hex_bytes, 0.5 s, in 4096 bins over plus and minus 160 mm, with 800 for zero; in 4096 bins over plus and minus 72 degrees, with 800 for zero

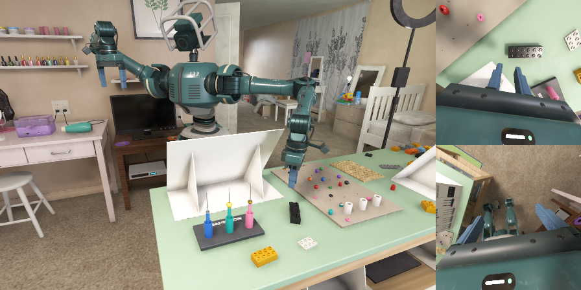R -439 101 1009, 0 100 0, -89 0 46, 110. L 258 404 717, 0 100 0, -46 0 -89, 26. Base. Camera 504, 0 35 94, 100 1 0

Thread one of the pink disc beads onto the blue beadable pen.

800800800800800800000B124B39BD7FE8076F8C3F800800800
